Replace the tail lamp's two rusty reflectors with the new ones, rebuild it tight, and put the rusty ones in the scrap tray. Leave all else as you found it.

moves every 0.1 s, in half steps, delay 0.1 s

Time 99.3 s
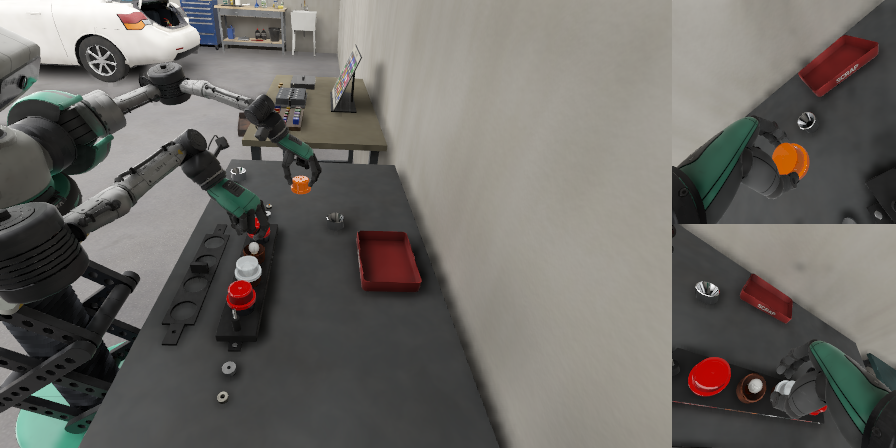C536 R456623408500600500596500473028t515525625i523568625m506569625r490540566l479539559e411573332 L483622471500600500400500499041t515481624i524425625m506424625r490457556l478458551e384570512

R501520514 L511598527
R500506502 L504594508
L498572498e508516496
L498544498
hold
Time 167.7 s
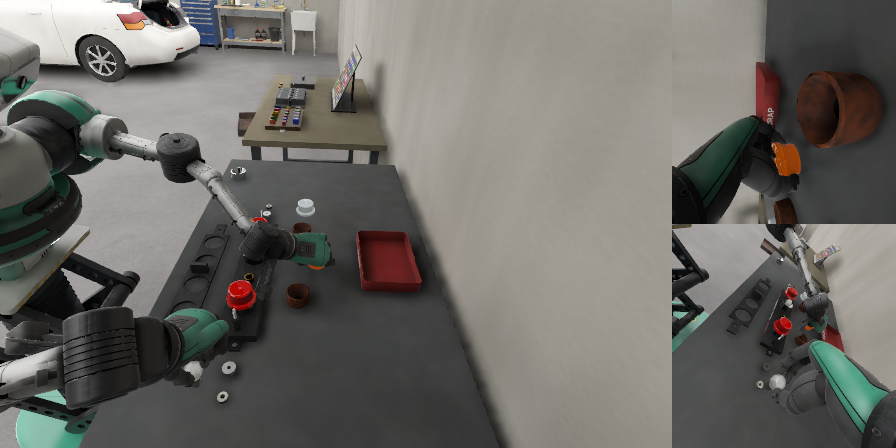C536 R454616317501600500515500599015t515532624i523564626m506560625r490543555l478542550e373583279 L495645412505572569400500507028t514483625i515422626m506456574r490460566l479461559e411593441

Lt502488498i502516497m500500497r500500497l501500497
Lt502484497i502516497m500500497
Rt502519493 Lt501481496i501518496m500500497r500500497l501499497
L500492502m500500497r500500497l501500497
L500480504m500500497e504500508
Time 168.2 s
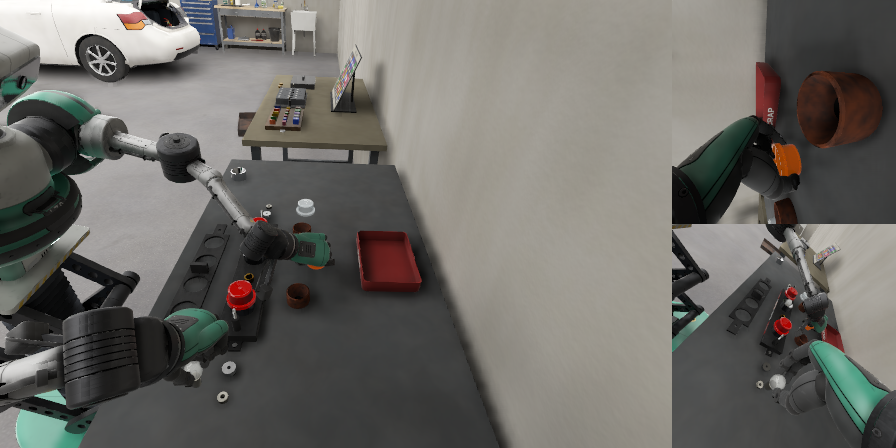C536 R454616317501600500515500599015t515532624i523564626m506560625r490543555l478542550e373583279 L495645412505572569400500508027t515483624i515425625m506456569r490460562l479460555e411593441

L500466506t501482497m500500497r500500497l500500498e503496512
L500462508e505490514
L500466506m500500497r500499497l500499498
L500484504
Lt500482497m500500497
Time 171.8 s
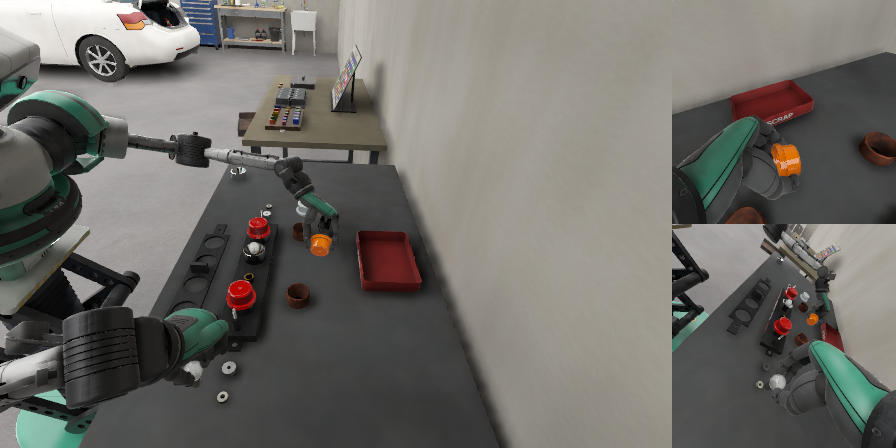C536 R454616317501600500515500599015t515532624i523564626m506560625r490543555l478542550e373583279 L498641422495585448401501512028t515483624i515425625m506455563r490457555l478458551e400609488

L500504502
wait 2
Lt501491499i501509499
Lt499500500i500500501
Lt500501500i500499500
Lt500502500i500499500
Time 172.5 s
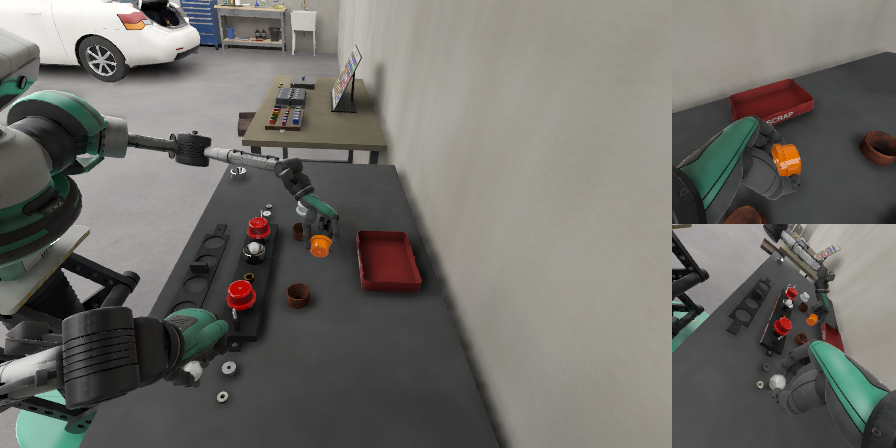C536 R454616317501600500515500599015t515532624i523564626m506560625r490543555l478542550e373583279 L498641422495585448401501511030t515484624i516424626m506455563r490457555l478458551e401609488

Lt500502500i500499499
Lt500503500i500498500
Lt500507500i500491500m500501504r500500503l500501503
Lt500509500i500489500m500501507r500501504
Rt501519494i498484494 Lt500507500m500502507r500502507l501502506
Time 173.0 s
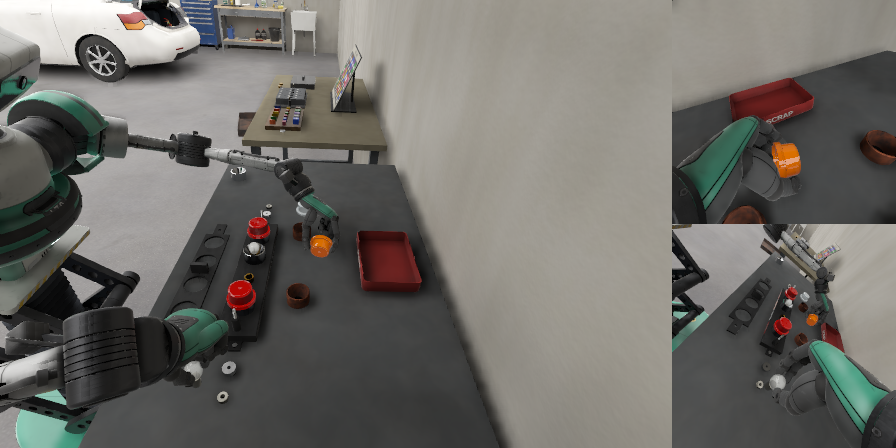C536 R454616317501600500515500599015t515532624i523564626m506560625r490543555l478542550e373583279 L498642422495585448401501511038t515490624i515418626m506456565r490458557l478459552e401609488

Lt500503500m500500506r500501504l500501504
Lm500500504l500500503
Lm500499503r500500502l500500502
hold
Lr500500502
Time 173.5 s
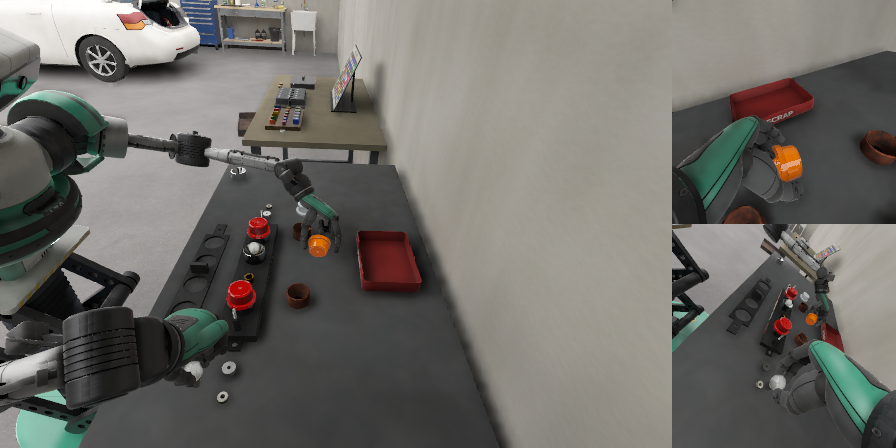C536 R454616317501600500515500599015t513531624i524563625m506560625r490543555l478542550e373583279 L498642422495585448401501511046t515495624i516412626m506456573r490459563l478460558e401609488

Lr500500502l500500501
Rt504519493
hold
Lr500501501l501501501
hold
Lt500503500i500497500
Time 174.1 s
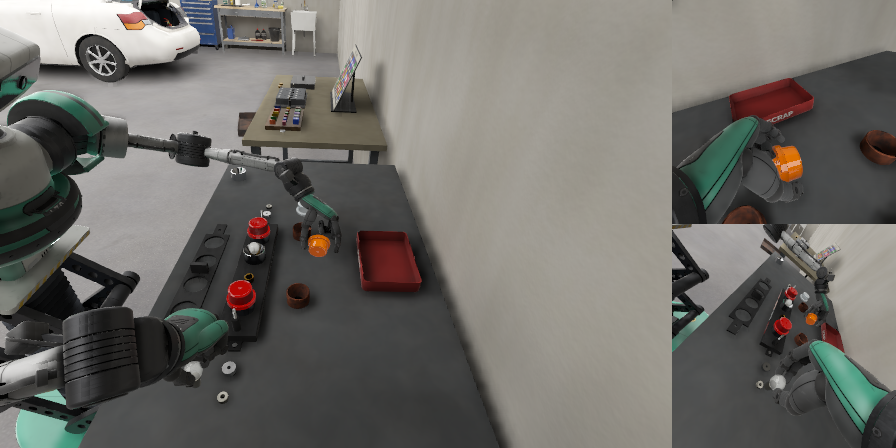C536 R454616317501600500515500599015t514532624i524563625m506560625r490543555l478542550e373583279 L498642422495585448401501511046t515495624i515412626m506456574r490460566l479461560e401609488

L494494500
L490488502
L492482502
L496478502
L498476500
L498478500
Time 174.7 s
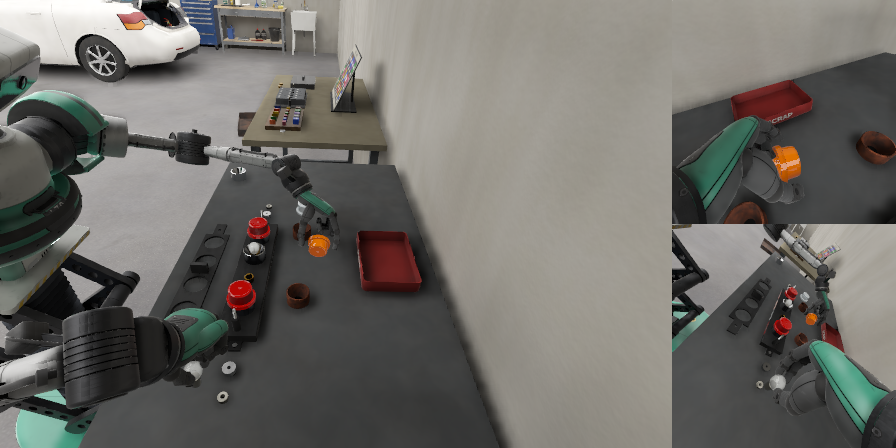C536 R454616317501600500515500599015t514532624i524563625m506560625r490543555l478542550e373583279 L496638422495585448401501511050t515497624i515409626m506456574r490460566l479461560e400608490

L500486500
L500492500
Rt504519494m500496498
hold
hold
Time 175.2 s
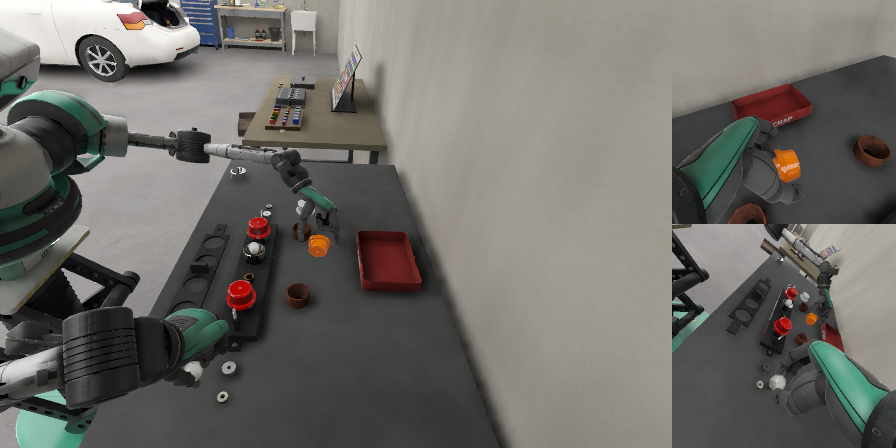C536 R454616317501600500515500599015t514531624i524563625m506560625r490543555l478542550e373583279 L496636422495585448401501511050t515497624i515409626m506456574r490460566l479461560e400607490

hold
hold
hold
L500498496514500499500
L498494494530500497500
L498490490538502496500
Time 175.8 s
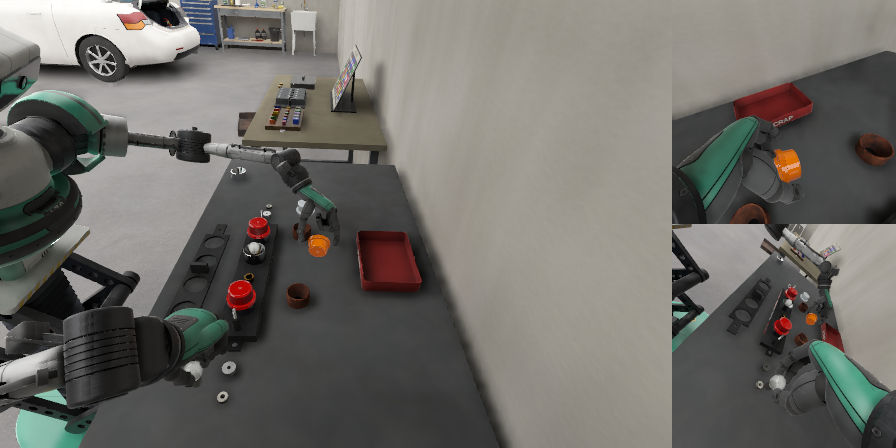C536 R454616317500600500515500599015t515531624i524563625m506560625r490543555l478542550e373583279 L496636422495590456401500512050t515497624i515409626m506456574r490460566l479461560e402605488

L498492492538500494500
L498494490538500494500
L498496492538500496500
Rt505520494 L498496492538500496500
L498498492538500496500
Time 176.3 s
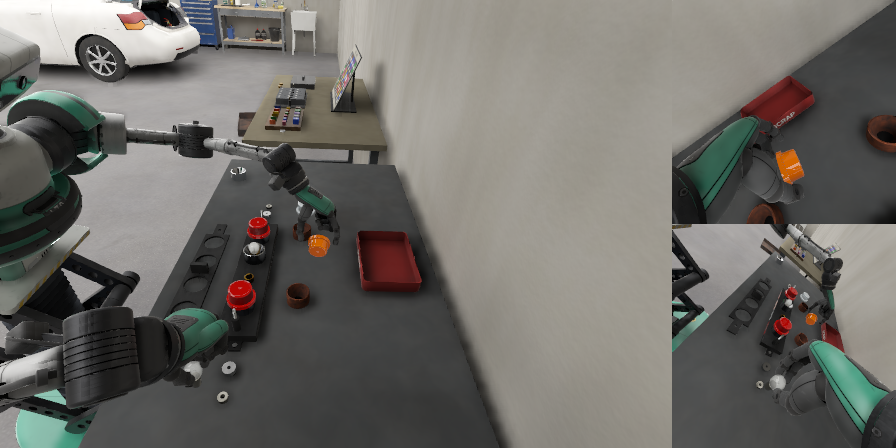C536 R454616317501600500515500599015t515531624i524563625m506560625r490543555l478542550e373583279 L496635421499599488401501512050t515497624i515409626m506456574r490460566l479461560e406599482

L498498490538502496500
L498500492538500496500
L498500492538500494500e516474463
L500502492538500494500
L500502490538500496500
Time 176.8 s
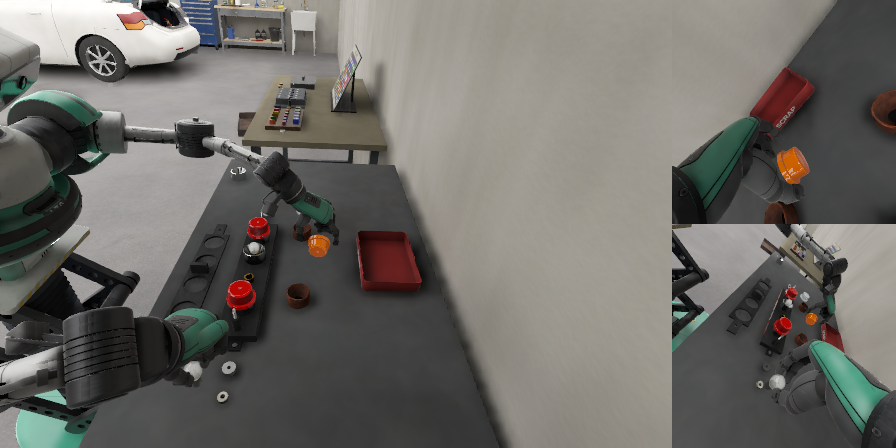C536 R454616317501600500515500599015t516531624i524564625m506559625r490543555l478542550e373583279 L496635420504598522401501512050t515497624i515409626m506456574r490460566l479461560e410593473

L498506490538500496500t500498500i500502500
L498504490538502496500t500495500i500504500
L498508492538502496500i500505500
Rt503520493i497484494m501497499 L498508492536500496500t500495500i500504500
L498508492536500494500t500499500i500501500
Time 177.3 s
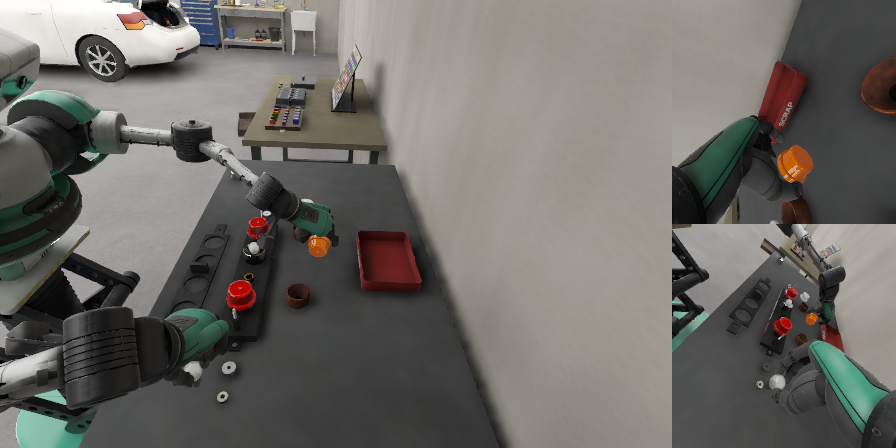C536 R454616317501600500515500599015t516531624i524564625m506559625r490543555l478542550e373583279 L496636419507585552401500513043t515493624i516414626m506456574r490460566l479461560e412591461

L498508492538500494500
L498510492538500496500
L498512492538500496500
L498512494536500496500
L500514500522502495500
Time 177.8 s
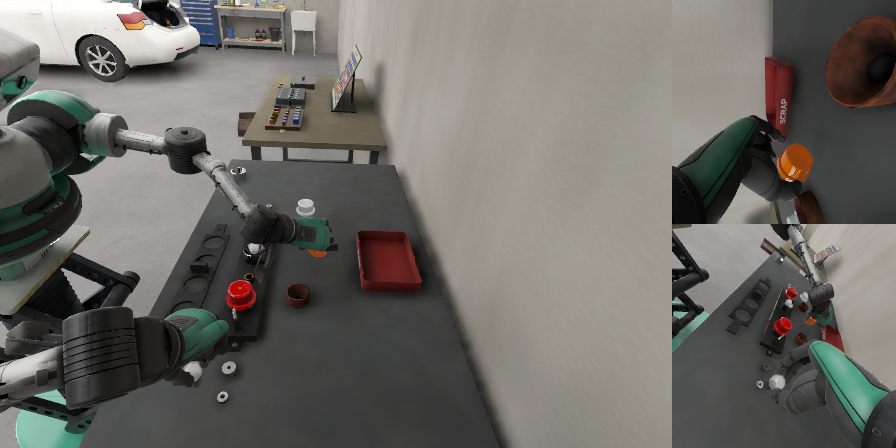C536 R454616317501600500515500599015t516531624i524564625m507560625r490543555l478542550e373583279 L496638418510563577401500512042t515492624i516414626m506456574r490460566l479461560e412593447

L500514506
L499518512500500500500e500516508
L500516510
L500510506
hold
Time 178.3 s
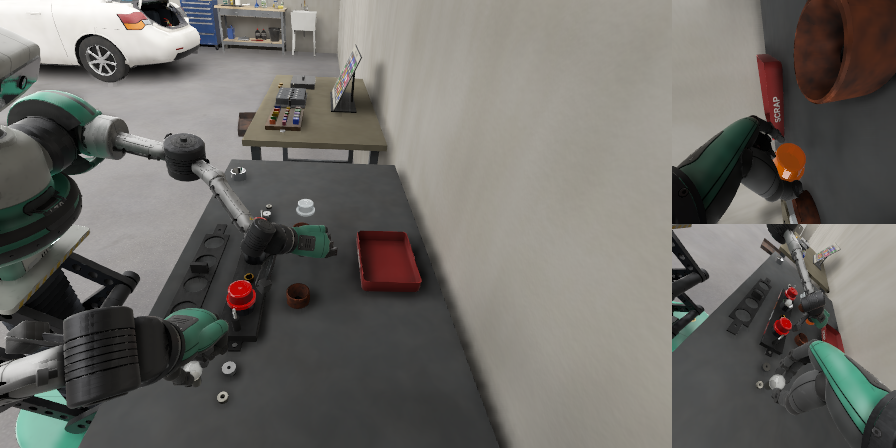C536 R454616317500600500515500599015t516531624i524564625m507560625r490543555l478542550e373583279 L496642420510560579401500513042t515492624i516414626m506456574r490460566l479461560e411596447

L500500500
hold
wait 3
Lt500495500i500505500
Lt500490500i500511500
Lt500489500i500512500
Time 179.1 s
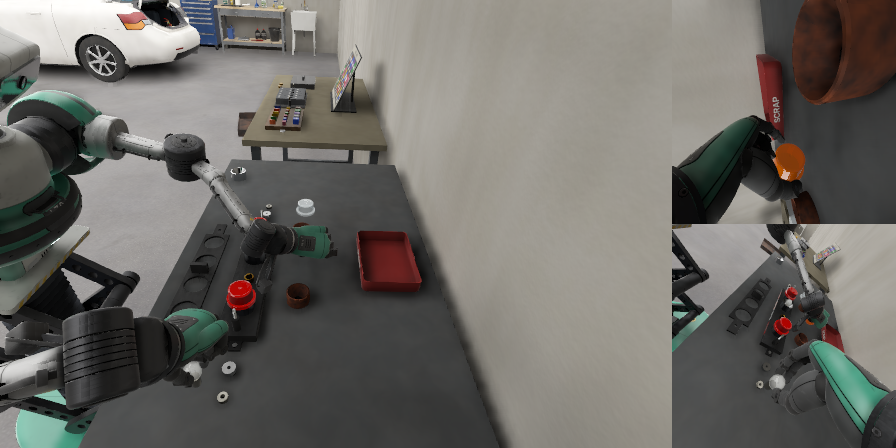C536 R454616317501600500515500599015t516531624i524564625m507560625r490543555l478542550e373583279 L496642420510561579401500513036t515488625i516418626m506456574r490460566l479461560e411596447

Lt500490500i500511500
Lt500503500i500501500
Rt502520493m500498500 Lt500496499i500506499r500500499l500500499
Lt501489498i501512497m500500497r500500497l500500498
Lt501482497i502516497l501500497
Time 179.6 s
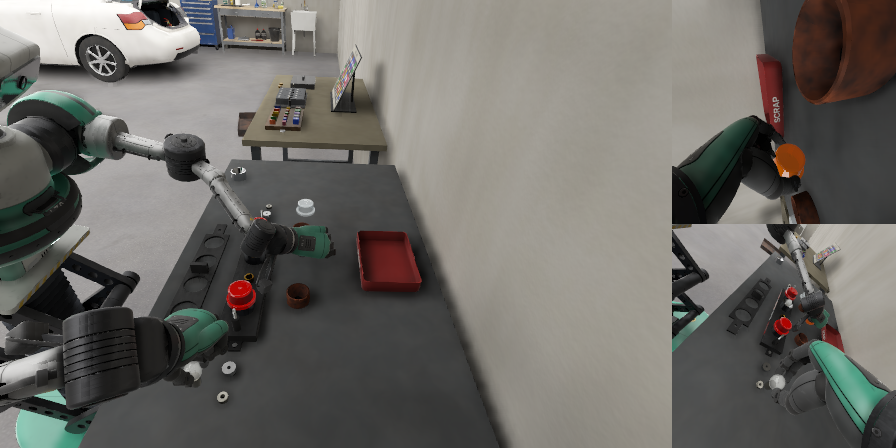C536 R454616317501600500515500599015t515531624i524564625m506560625r490543555l478542550e373583279 L496642420510561579401500513029t515485624i515425625m506456573r491460565l479461559e411596447

Lm500500497r500500497
Lt501481497i502517497m500500497r500500497l501499497
L500496500m500500497
L500488500m500500497r500500497l500500498
L500478500492500502500m500500497r499500497l500500498
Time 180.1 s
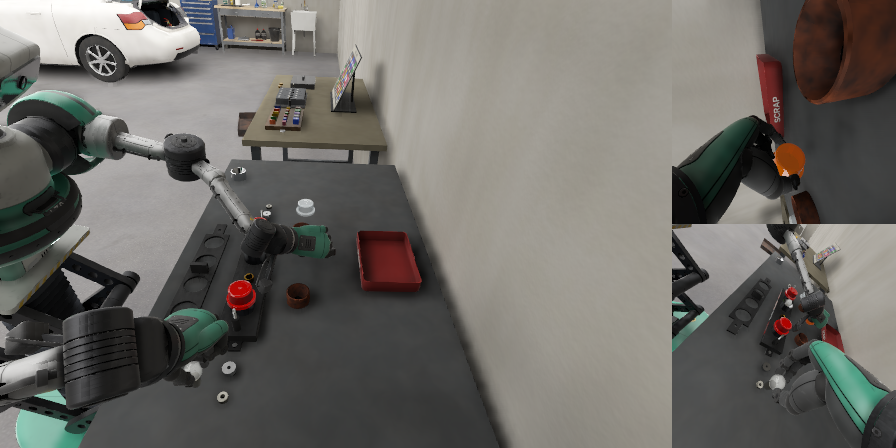C536 R454616317501600500515500599015t515531624i524564625m506560626r490543555l478542550e373583279 L497641420510561579401500513028t515484624i516425625m506456568r491460561l479460555e411595447

L500470500478500503500
Rm500497498 L500468502466500504500t501482497m500500497r500499498l500499498
L500476502462500504500
L500486502462500506500
L500492500462500506500m500499498r499499499l500499499
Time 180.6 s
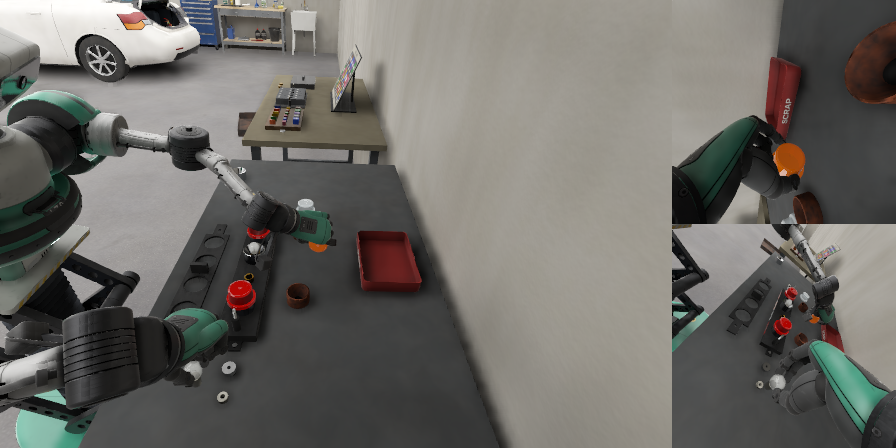C536 R454616317501600500515499599015t515531624i524564625m506560625r490543555l478542550e373583279 L496636419508579560401500513028t515484624i516426625m507456564r491459558l479460552e412593457

L502492500460498506500
L502492500460498504500
L500492502462500504500r500499499l500499499
L500496502462500504500
L500496502462500506500e492508540
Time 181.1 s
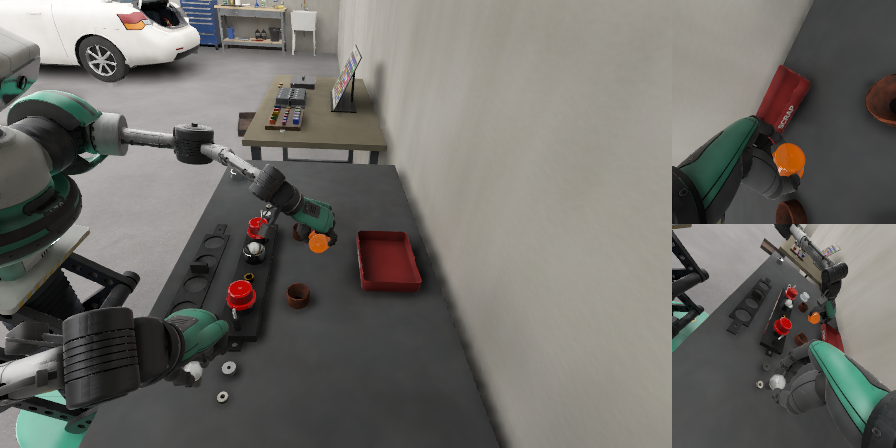C536 R454616317501600500515499599015t515531624i524564625m506560625r490543555l478542550e373583279 L497635418504595530401501513028t515484624i516426625m507455563r490458556l478458551e411595468

L500498500462500506500
L502498502462500506500
L502502502460500504500
L502502502460500504500
L500504502460500506500
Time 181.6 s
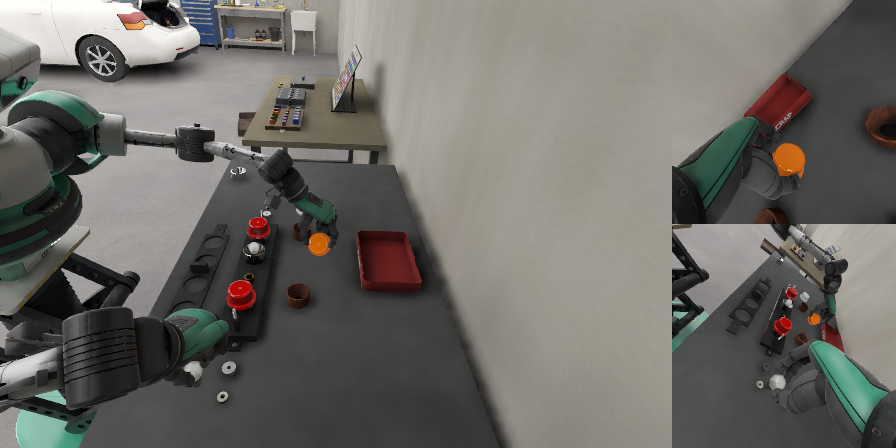C536 R454616317501600500515499599015t515531624i524564625m506560625r490543555l478542550e374583279 L497635417500600496401500513028t515484624i516426625m507455563r490458556l478458551e408600477

L500506502462500506500
L500508502462500504500
L500510500462500504500
L502510502460498506500
L502512502460500506500
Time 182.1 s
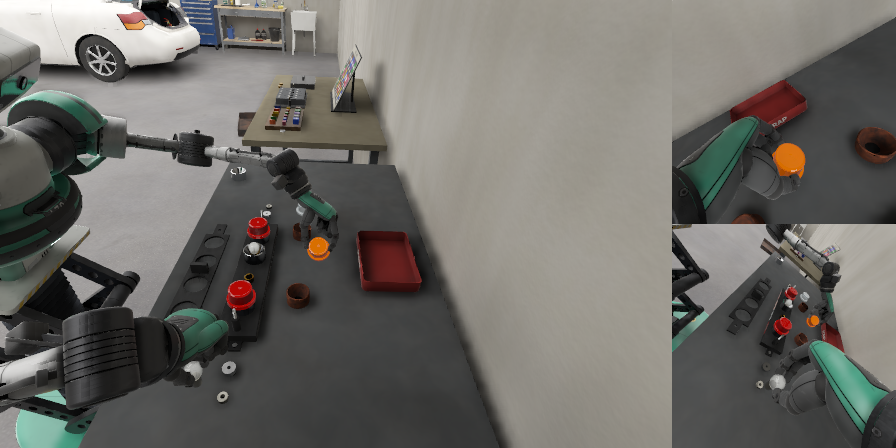C536 R454616317501600500515499599015t515531624i524564625m506560625r490543555l478542550e374583279 L497637416495593463401500512028t515484624i516426625m507455563r490458556l478458551e404607482

L500514502462500504500e483526515
L500516502462500504500
L500514500462498504500
L500516500460498506500
Rt504520493m500498500 L500516498460500506500
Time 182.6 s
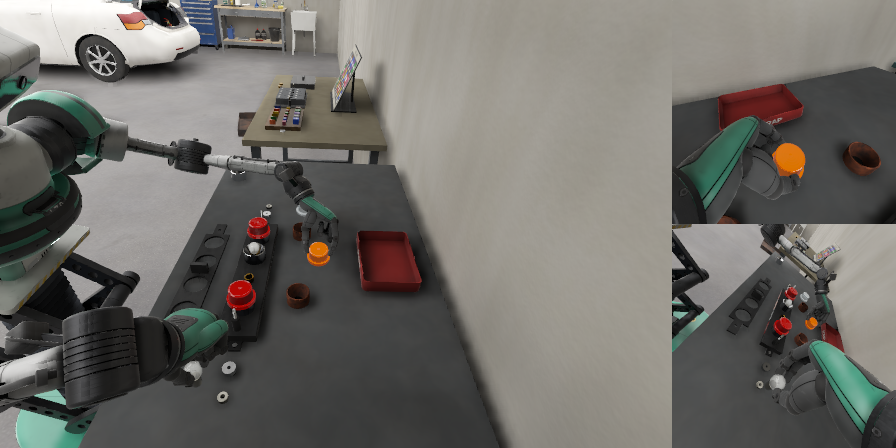C536 R454616317501600500515500599015t515531624i524564625m506560625r490543555l478542550e373583279 L497640415492575434401500512028t515484624i516426625m507455563r490458556l478458551e400615484

L500516498470500505500
L500514500484500501500
L500512500
L500510500
hold
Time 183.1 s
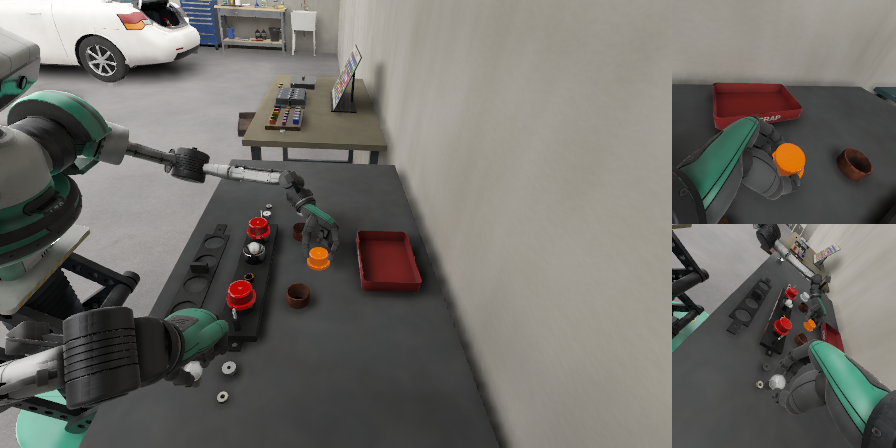C536 R454616317501600500515500599015t515532624i524564625m506560625r490543555l478542550e373583279 L497643415491564424401500512028t515484624i516426625m507455563r490458556l478458551e398619482

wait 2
Lt500491499i500509499
Lt500501500i500501500
Li500499500
Lt500501500i500499500
Lt500501500i500498500
Lt500502500i500497500
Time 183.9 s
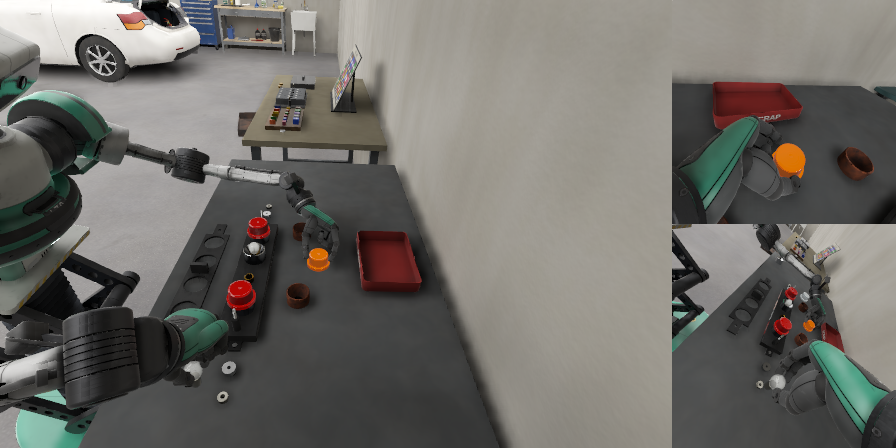C536 R454616317501600500515500599015t515532624i524564625m506560625r490543555l478542550e373583279 L497644415491565424401500512032t515486624i516424626m507455563r490458556l478458551e398619482

Lt500508500i500491500m500501504r500501504l501502502
L500500500t500506500i500492500m500501506l500501503
Lt500504500m500500506r500503504l501502506
Lm500500506r500501505l500501504
L498498500502500500500m500500505
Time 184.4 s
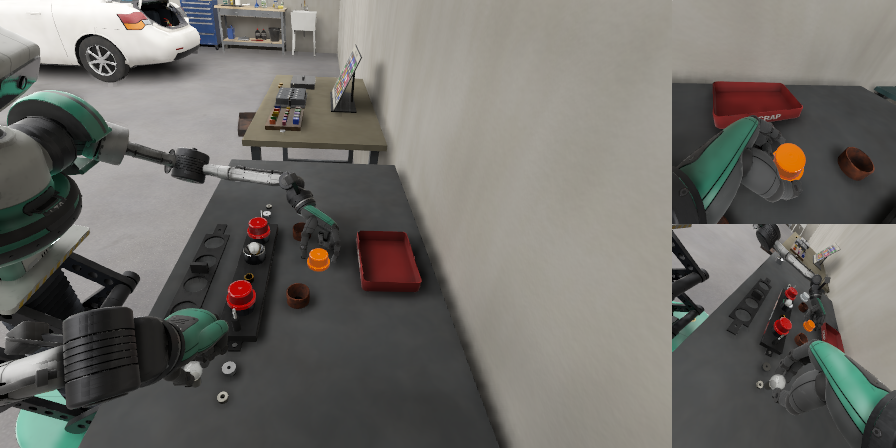C536 R454616317501600500515500599015t515532624i524564625m506560625r490543555l478542550e373583279 L498644415491565424401500512042t515492625i515415626m507456569r490460561l479460555e398619482

L498494500504500500500m500501504r500499503l500500502
L500488502512498499500r500500502
L500484500526496497500t500499500m500500501r500500502l500500502
L500482498536494498500
L498480498540494498500
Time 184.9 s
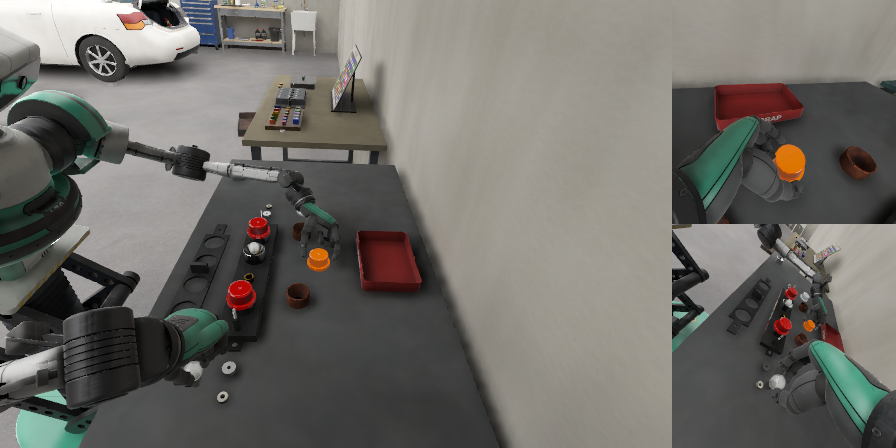C536 R454616317500600500515500599015t515532624i524564625m506560625r490543555l478542550e373583279 L498642415493574433401499510041t515492625i515415626m506457574r490460565l478460558e400615484

L498476498540494498500
L498470498540494498500l501501501
L498468494540494498500
L498466490542496498500e525452479
L499470488542496498500e525452471
